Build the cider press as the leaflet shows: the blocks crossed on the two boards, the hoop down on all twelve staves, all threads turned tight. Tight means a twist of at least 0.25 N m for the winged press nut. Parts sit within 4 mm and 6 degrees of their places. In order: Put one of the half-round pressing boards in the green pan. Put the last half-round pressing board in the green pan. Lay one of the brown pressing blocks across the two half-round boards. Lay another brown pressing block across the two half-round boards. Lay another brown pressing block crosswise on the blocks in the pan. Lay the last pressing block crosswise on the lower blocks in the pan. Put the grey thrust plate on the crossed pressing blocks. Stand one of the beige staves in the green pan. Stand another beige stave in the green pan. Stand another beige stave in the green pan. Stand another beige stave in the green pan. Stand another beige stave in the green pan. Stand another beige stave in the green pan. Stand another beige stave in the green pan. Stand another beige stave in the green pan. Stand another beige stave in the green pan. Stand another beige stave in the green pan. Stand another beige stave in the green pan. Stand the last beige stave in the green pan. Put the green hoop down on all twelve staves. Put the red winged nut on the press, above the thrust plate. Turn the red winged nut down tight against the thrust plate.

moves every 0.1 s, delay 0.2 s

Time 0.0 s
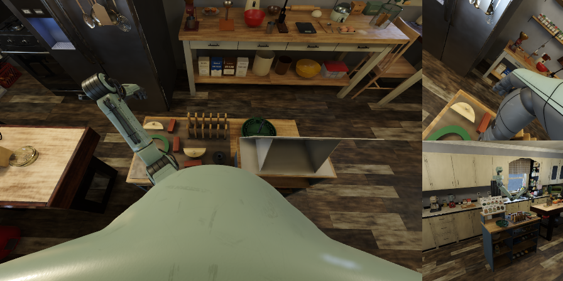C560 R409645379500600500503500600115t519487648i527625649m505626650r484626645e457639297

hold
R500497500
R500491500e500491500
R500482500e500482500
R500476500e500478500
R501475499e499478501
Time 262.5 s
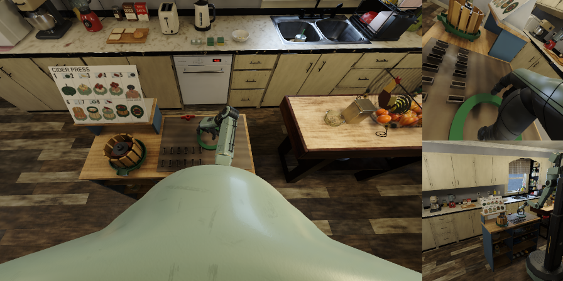C560 R496713381498600492411502546044t519512649i528610650m507540599r484614645e510654291

R502502501
hold
hold
R500510500
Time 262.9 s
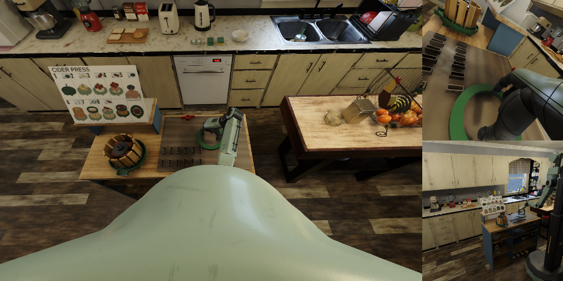C560 R501716382498600492412502548044t519512649i528610650m507540599r484614645e512652293

R500519500
R500521499
R500517500
R500510500
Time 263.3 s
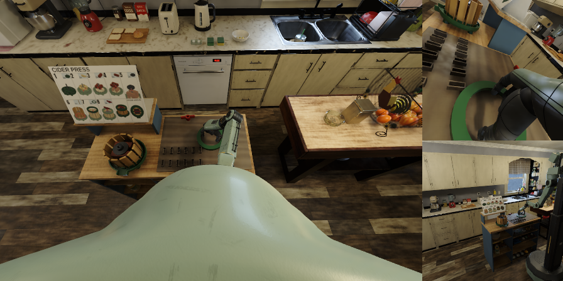C560 R500721382498600492412502548044t519512649i528610650m507540599r484614645e512652294

hold
R500501499500500499500i499499499
Ri498498499
Ri498497499
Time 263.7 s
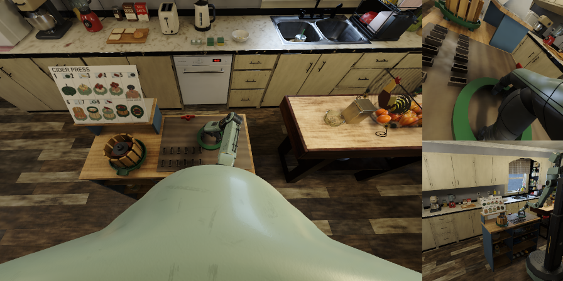C560 R500725382498600492412502548044t519512649i528610650m507540599r484614645e512652295

R500501500t498491500i499503501r500507500
Rt497488501i502514498r499517497
Rt497486500i504517497r498517496
Rt497486499i505517496r497517496
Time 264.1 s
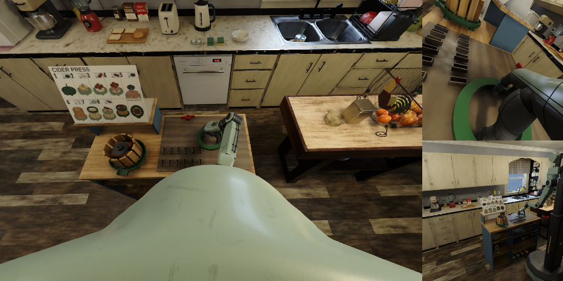C560 R501725382498600492412502548048t519508649i526609650m507540599r484617646e512652294

Rt498481498i503516495r496516495
Rt498477496i502516495r494516495
Rt498471494i502516495r493516495
Rt499464491i503516494r492516495
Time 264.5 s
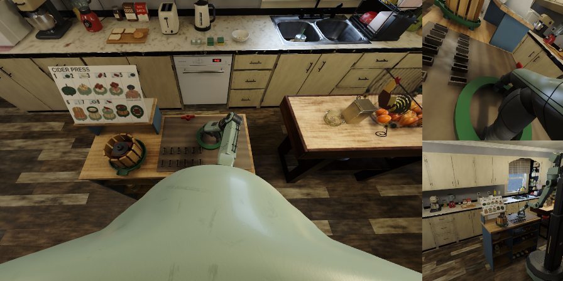C560 R501725382499600492412503548053t515510651i529622648m507540599r484623645e512652294

Rt500462490i504516494r492516495
Rt502461489i506516494
hold
hold
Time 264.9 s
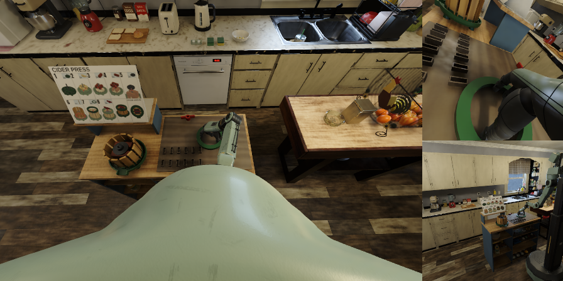C560 R500725382499600492412503548053t513509651i528622648m507540599r482624645e512652294

hold
R500491500
R500481500
R500476500
R500477500
